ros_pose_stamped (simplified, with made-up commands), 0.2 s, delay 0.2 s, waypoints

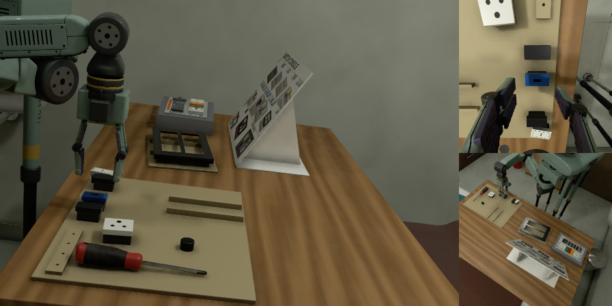R 493 -239 90, 0 1 -100, -96 -29 0, 58. Base. Camera 939 -1144 454, -21 93 -29, 95 26 14
pose: {position: {x: 0.4935, y: -0.2393, z: 0.0898}, orientation: {x: -0.804, y: 0.595, z: 0.002, w: 0.004}}
gripper: {position: 0.0580}
base: {forward: 0.0000, left: 0.0000, turn_left: 0.000}

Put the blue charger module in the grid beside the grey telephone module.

pose: {position: {x: 0.4922, y: -0.2433, z: 0.0758}, orientation: {x: -0.804, y: 0.595, z: 0.002, w: 0.003}}
base: {forward: -0.0001, left: 0.0002, turn_left: 0.000}
